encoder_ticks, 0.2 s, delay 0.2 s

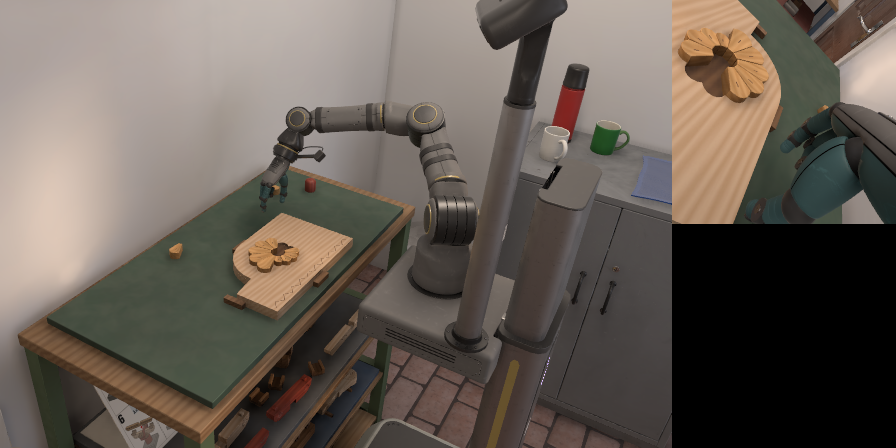R joints -122 -62 -106 85 -24 63 -72, 517 2 95, 0 0 -100, 18 98 0, 34, tips 13 8 104, 12 72 105, 5 37 62. Torso joints 570. Base. Camera -276 1209 948, 38 -76 -53, -87 -49 7
661,1348,843,3016,1776,2764,1229,34,13,8,104,12,72,105,5,37,62,570,0,0,2048

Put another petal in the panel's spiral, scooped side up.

701,1414,789,3053,1808,2618,1378,34,12,8,104,13,71,105,5,37,62,569,0,0,2048
